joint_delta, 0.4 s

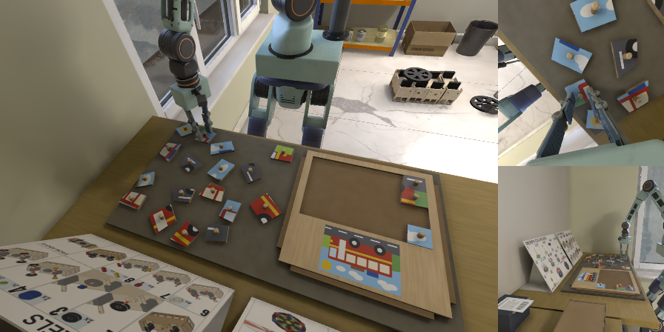R joints 49 31 15 127 -20 24 -85, 339 -219 46, 0 0 -100, 92 -40 0, 31. Torso joints 368. Base. Camera 825 151 576, -57 -25 -78, -32 94 -7

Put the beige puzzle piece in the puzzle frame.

R500500500500500500500469
